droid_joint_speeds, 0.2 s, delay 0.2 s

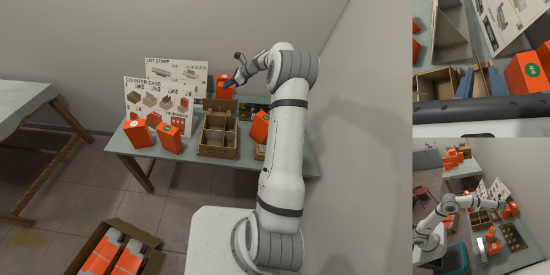R joints 3 46 71 50 62 -103, 764 115 253, 20 67 -72, 97 -26 3, 24. Torso joints 485. Base. Camera 0 156 750, 62 5 -78, 8 -100 0

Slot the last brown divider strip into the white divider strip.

[0.04, 0.35, -0.25, 0.07, 0.24, -0.25, 0.78, 0.001, 0.000, 0.000, 0.00]
